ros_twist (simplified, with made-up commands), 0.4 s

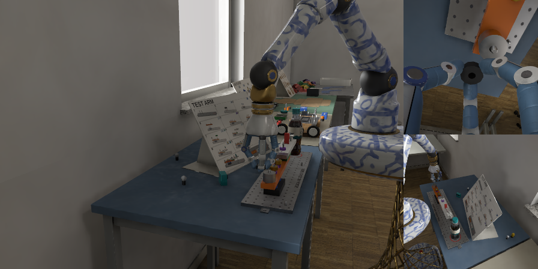R 362 378 132, 1 1 -100, -98 22 0, 20, tips 0 -17 146, 17 10 146, -15 8 146. Base. Camera 154 1279 445, 38 -89 -24, -92 -39 -2

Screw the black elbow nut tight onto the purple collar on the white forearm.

twist: {linear: {x: -0.010, y: -0.250, z: 0.058}, angular: {x: -0.01, y: -0.01, z: 0.09}}
gripper: {position: 0.005}
thumb: {thumb_x: 0.000, thumb_y: 0.000, thumb_z: 0.000}
index: {index_x: 0.000, index_y: 0.000, index_z: 0.000}
middle: {middle_x: 0.002, middle_y: 0.004, middle_z: -0.002}
cmd_vel: {linear: {x: 0.000, y: 0.000}, angular: {z: 0.000}}
